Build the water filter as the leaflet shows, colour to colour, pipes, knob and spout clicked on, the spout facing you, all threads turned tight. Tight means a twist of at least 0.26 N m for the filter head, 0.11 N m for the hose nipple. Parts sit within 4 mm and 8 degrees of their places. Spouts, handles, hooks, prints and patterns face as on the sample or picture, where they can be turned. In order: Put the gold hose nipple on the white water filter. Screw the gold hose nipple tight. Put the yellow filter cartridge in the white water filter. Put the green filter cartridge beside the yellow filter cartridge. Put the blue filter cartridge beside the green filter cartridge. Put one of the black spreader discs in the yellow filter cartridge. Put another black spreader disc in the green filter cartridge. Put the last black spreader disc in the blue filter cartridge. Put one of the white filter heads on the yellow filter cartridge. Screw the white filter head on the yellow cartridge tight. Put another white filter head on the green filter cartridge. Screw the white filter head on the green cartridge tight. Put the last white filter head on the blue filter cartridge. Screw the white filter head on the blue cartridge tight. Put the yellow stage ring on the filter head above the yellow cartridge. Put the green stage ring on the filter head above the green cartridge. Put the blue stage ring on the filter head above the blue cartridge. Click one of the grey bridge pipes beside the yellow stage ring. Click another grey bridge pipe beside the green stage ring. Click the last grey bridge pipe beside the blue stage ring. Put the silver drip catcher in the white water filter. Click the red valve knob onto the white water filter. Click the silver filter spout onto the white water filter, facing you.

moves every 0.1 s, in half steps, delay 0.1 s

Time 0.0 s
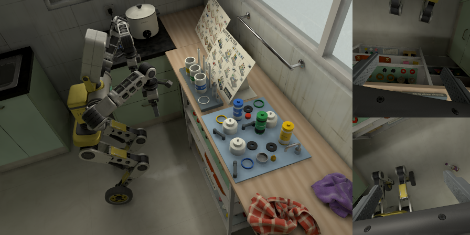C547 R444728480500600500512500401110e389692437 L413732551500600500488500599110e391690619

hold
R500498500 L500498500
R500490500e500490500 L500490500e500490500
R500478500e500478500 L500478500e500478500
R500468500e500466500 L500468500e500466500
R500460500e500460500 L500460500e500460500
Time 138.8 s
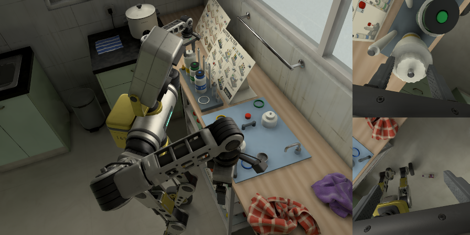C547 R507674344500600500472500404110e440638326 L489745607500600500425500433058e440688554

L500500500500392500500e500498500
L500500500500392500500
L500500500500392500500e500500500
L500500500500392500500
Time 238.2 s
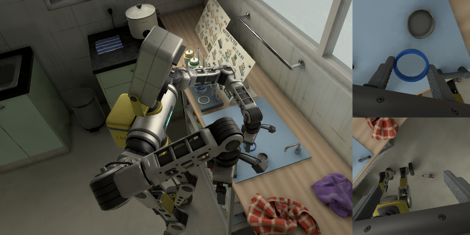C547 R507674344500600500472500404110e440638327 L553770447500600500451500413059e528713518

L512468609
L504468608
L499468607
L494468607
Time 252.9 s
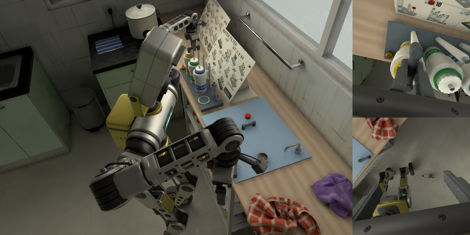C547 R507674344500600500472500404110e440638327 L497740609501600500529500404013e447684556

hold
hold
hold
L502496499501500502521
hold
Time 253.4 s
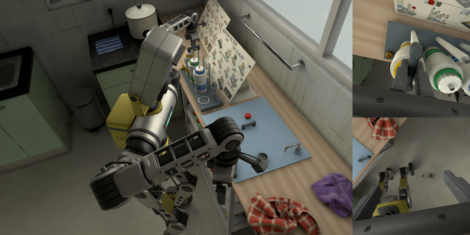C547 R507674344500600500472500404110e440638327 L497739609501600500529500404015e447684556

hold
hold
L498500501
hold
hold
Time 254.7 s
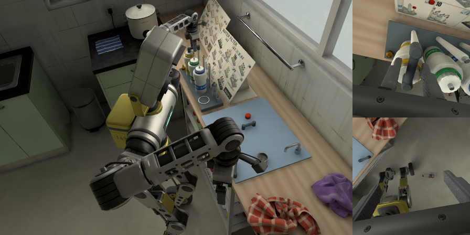C547 R507674344500600500472500404110e440638327 L497739609500600500529500404034e447683556

L500474500
L503456494
L509446483
L519448464
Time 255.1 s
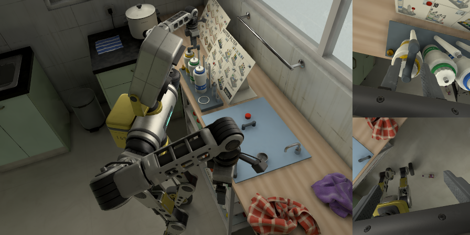C547 R507674344500600500472500404110e440638327 L498730607500600500529500404034e447680555

L528460445
L540480424e483496494
L548498410e490504499
L551508404
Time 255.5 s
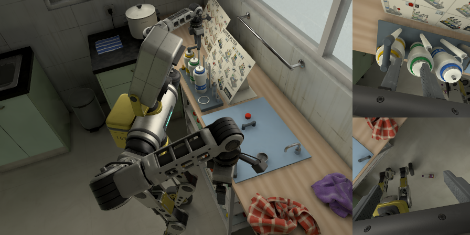C547 R507674344500600500472500404110e440638327 L505725592500600501529501404034e444678554

L552510401497500499500
L553512400
L553514400
L552516401e528508509
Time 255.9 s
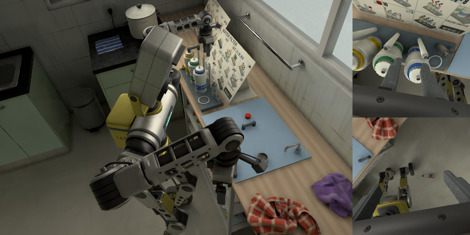C547 R507674344500600500472500404110e440638327 L517728570500600500529500404034e447678555

L551516404e536514511
L552520406
L550526407
L550532407
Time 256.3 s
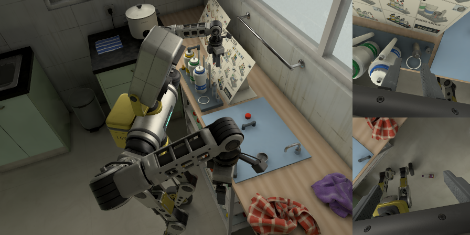C547 R507674344500600500472500404110e440638327 L528732549500600500529500404034e456680557

L550536407
L550538407
L549540408
L547542409
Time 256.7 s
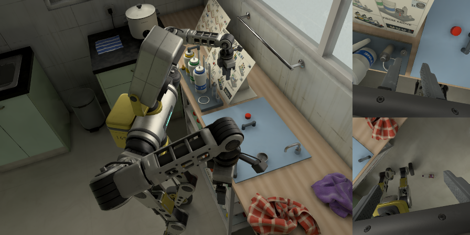C547 R507674344500600500472500404110e440638327 L538740529500600500529500404034e473684558

L546546411
L545552417
L544558420
L542564421
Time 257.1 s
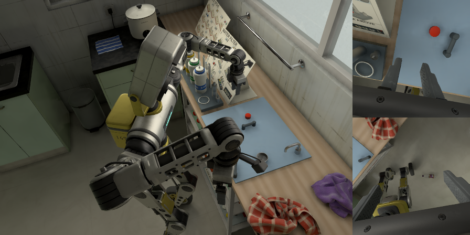C547 R507674344500600500472500404110e440638327 L548752510500600500529500404034e491693554

L542566421
L539568423
L539568427
L534564439e552536459
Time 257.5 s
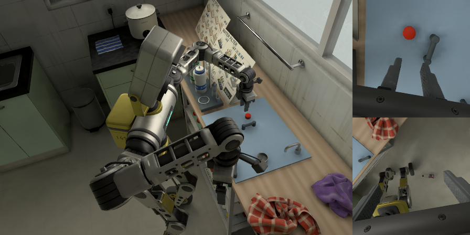C547 R507674344500600500472500404110e440638327 L557767493500600500529500404034e507704545

L523556452
L515540470
L507528484
hold
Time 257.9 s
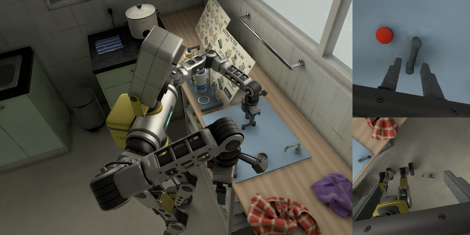C547 R507674344500600500472500404110e440638327 L560776486500600500529500404034e513709539

L500504500
hold
hold
L500508500
L500520500
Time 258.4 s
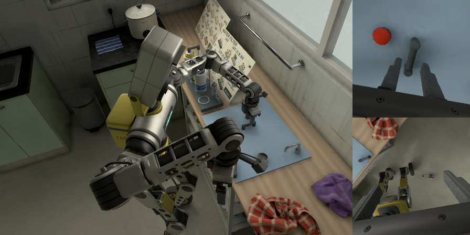C547 R507674344500600500472500404110e440638327 L560777486500600500529500404034e513709539

L500536500
L500546500
L500540500
L500526500500498500500
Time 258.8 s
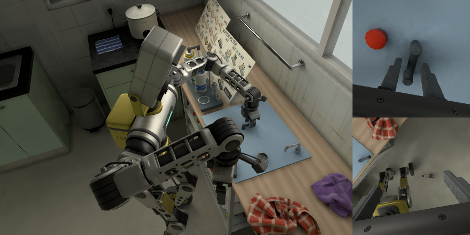C547 R507674344500600500472500404110e440638327 L560785486500600500529500404034e513712538

L500512500
hold
hold
L500500500500500500466
hold
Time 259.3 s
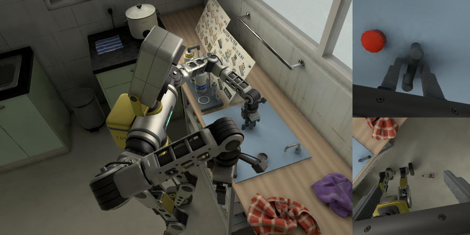C547 R507674344500600500472500404110e440638327 L560787486500600500529500404034e514713537

hold
hold
hold
hold
L500488500
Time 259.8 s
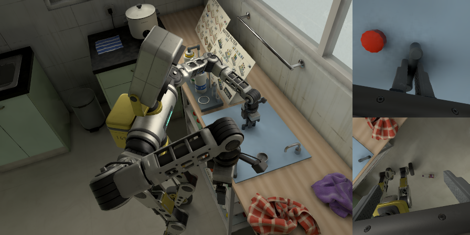C547 R507674344500600500472500404110e440638327 L560787486500600500529500404013e514713537

L498476501
L493458511
L486444524
L478434542
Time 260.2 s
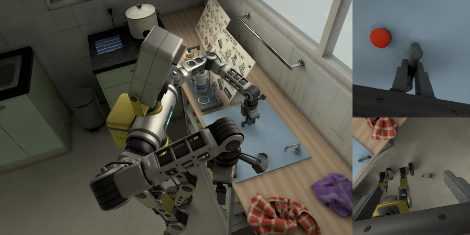C547 R507674344500600500472500404110e440638327 L559781488500600500529500404013e513711539

L470430556
L462430566
L457432571
L458434572
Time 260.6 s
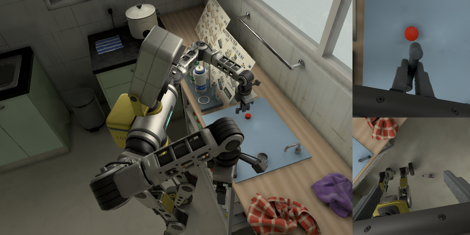C547 R507674344500600500472500404110e440638327 L551764502500600500529500404013e499698550

L458436575
L456438576
L457442578
L456450580
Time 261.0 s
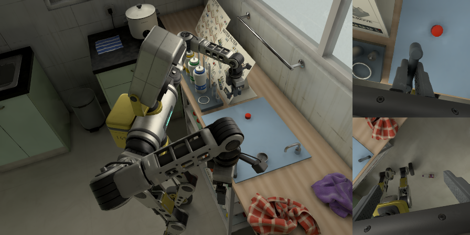C547 R507674344500600500472500404110e440638327 L542750519500600500529500404013e481687557

L453454582500502500500e411466510
L450458586
L450462589
L450464589
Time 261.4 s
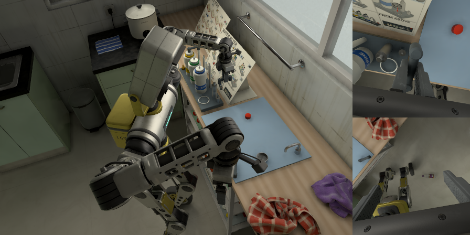C547 R507674344500600500472500404110e440638327 L531741537500600500529499404013e462680558

L451464588
L450466586
L450470589e445496488
L449478592
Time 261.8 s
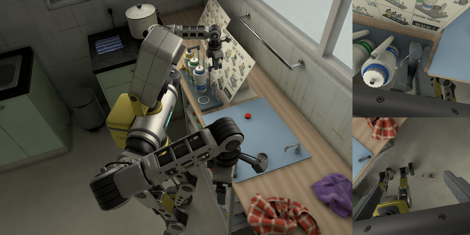C547 R507674344500600500472500404110e440638327 L522734554500600499529499404013e451677556

L449486592
L449494592
L448498590
L453502580
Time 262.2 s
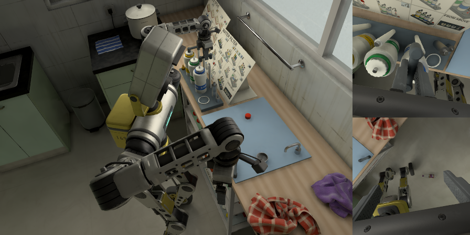C547 R507674344500600500472500404110e440638327 L511731574500600499529499404013e443676553

L462502566
L475502544
L485504527e498508501
L494502513
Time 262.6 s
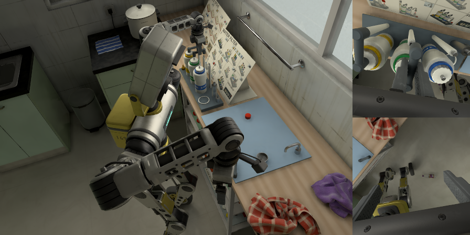C547 R507674344500600500472500404110e440638327 L503732587500600499529499404013e440676552

hold
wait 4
L502500499
hold
hold
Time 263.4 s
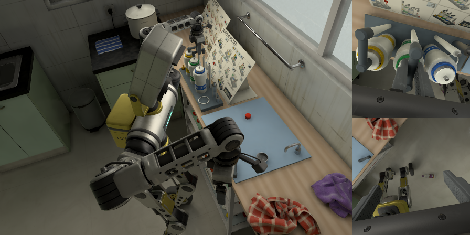C547 R507674344500600500472500404110e440638327 L503732588500600500529500404013e440677553

hold
L499510498
L501520497
L500528500
L500530500
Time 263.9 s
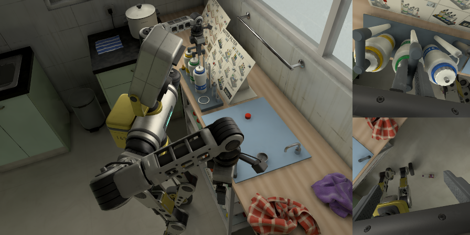C547 R507674344500600500472500404110e440638327 L503734587500600500529500404013e440678553

L500524500
L500516500
hold
hold
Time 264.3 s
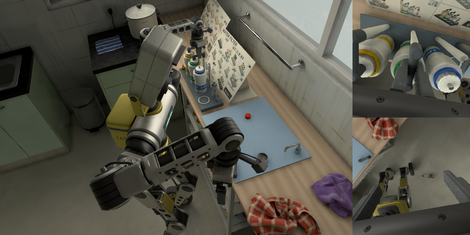C547 R507674344500600500472501404110e440638327 L503739587500600500529500404013e440678553

hold
L500516500
L500526500
L500534500
L500540500
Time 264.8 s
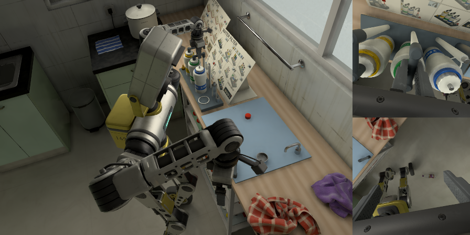C547 R507674343500600501472501404110e440638327 L503739587501600501529500404014e440679553

L500540500
hold
L499528498
L499516498e501508502
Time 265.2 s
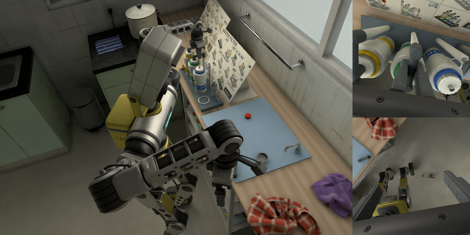C547 R507675343500600501472501404110e440638327 L503739587502600501529501404013e440679553

L499512498
hold
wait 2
L500504500
L499496498
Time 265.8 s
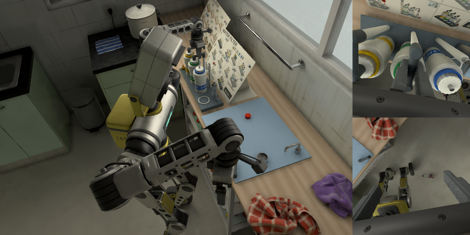C547 R507674344500600500472501404110e440638327 L503739587501600501529500404013e440679553

hold
hold
hold
L500496500499500503521
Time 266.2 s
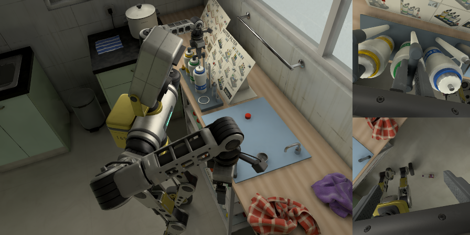C547 R507674344500600500472500404110e440638327 L503739587501600500529500404013e440679553

hold
hold
hold
L500500500
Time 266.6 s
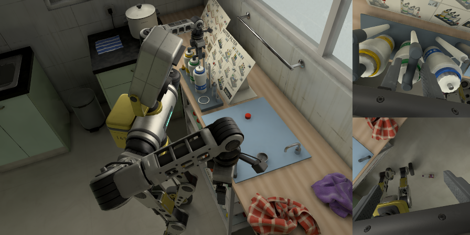C547 R507674344500600500472500404110e440638327 L503739587500600500529500404034e440679553

hold
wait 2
L500484500
L501466497
L506450490500504500500
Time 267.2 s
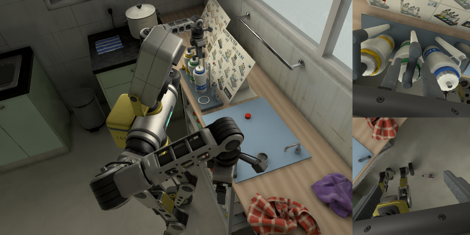C547 R507674344500600500472500404110e440638327 L503735587500600500529500404034e440678553

L515444478500510500500
L528454456500518500500
L539472436500526500500e512500505
L548494419500532500500
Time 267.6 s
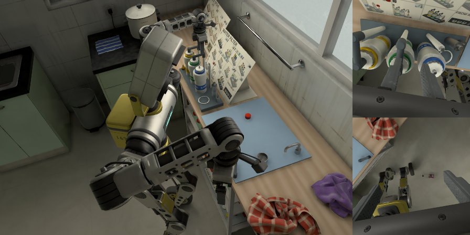C547 R507674344500600500472500404110e440638327 L509725578500600500516500401034e442675553

L554510409500534500500
L553520403498536501500
L550524402498536501500
L545528401499536498500
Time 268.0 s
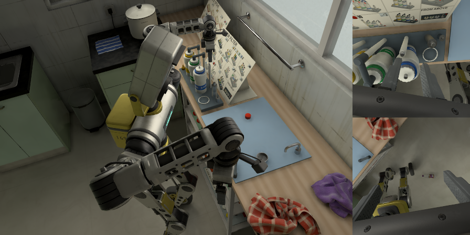C547 R507674344500600500472500404110e440638327 L520729558499600500489500401034e448676555

L542530400499534498500e546518513
L539532399500534500500e558522513
L536532398500534500500
L534532398497534499500
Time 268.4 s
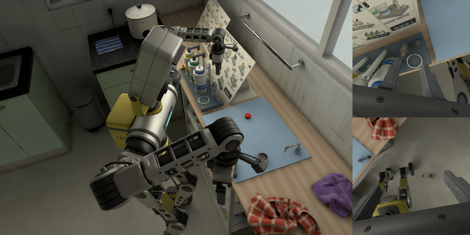C547 R507674344500600500472500404110e440638327 L527735538500600501467501406034e457679557

L531532397497534499500
L527532395500534500500
L524532394500534500500
L520532394500534500500
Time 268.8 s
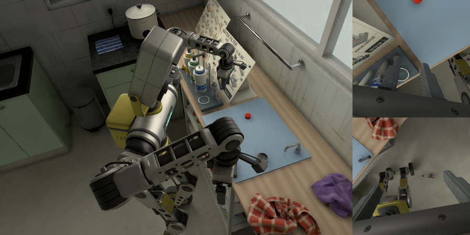C547 R507674344500600500472500404110e440638327 L534743513500600500441500419034e478686557

L517532393500534500500
L515532393497534499500
L513532394497534499500
L508534394500536500500e593550449
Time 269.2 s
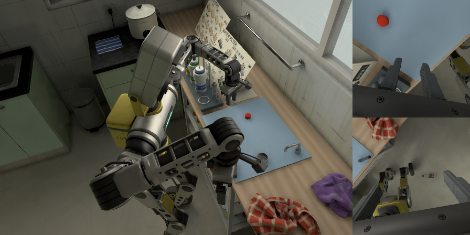C547 R507674344500600500472500404110e440638327 L537750489500600500422500437034e499697550

L506534393500536500500e590546439
L503532392499534498500
L500532392500534500500
L496534392500536500500
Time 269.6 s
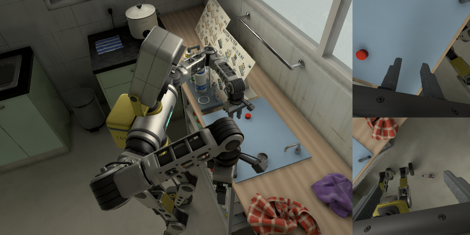C547 R507674344500600500472500404110e440638327 L538757466500600500409500460034e518708535

L494534393500536500500
L489534393497536499500
L487534392497538499500
L483536394500538500500
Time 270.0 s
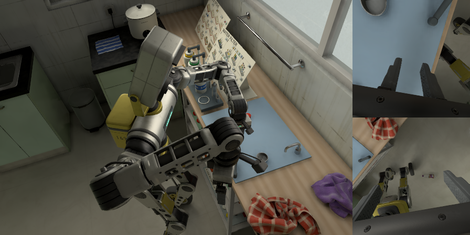C547 R507674344500600500472500404110e440638327 L536765443500600500401500487034e529716514

L484536399500536500500
L484536412499532498500
L484538428497526499500
L489534453498518501500
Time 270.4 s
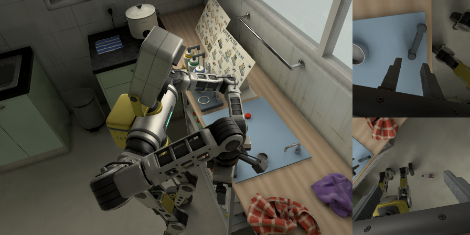C547 R507674344500600500472500404110e440638327 L532773423500600500401500511034e533721495

L494526473500510500500
L497514490499504498500
hold
L500500500
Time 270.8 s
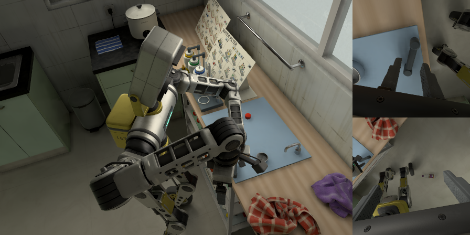C547 R507674344500600500472500404110e440638327 L531776420500600500401500516034e533723492

hold
L500502500
L500510500
L501520502
L501536502
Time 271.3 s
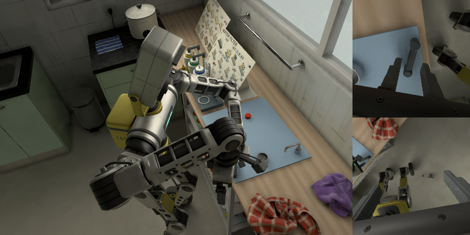C547 R507674344500600500472500404110e440638327 L531779420500600500401500515034e532724492

L501546502
L500540500
L499528498
L500514500
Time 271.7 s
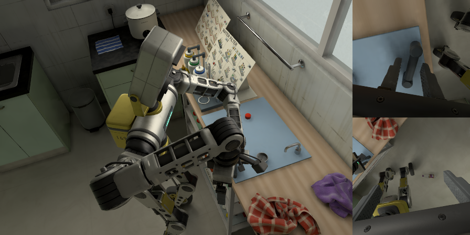C547 R507674344500600500472500404110e440638327 L531786420500600500401500515034e531727492

hold
hold
L500500500500500500466
hold
